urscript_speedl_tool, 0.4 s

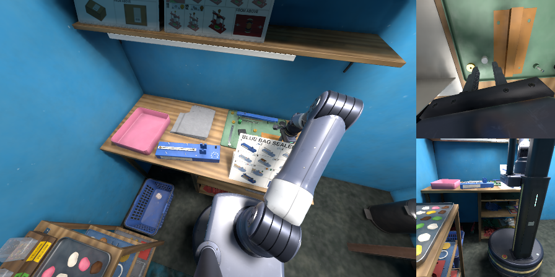R 464 756 468, 0 100 1, 4 -1 100, 32. Base. Head 14 56. Camera 1603, 0 83 56, 100 0 0

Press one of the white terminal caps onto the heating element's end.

speedl(in_tool([-0.006, -0.001, 0.008, 0.00, 0.01, 0.00]), a=5)
rq_move(181)
set_base([0.000, 0.000, 0.000])
set_head([0.00, 0.00])
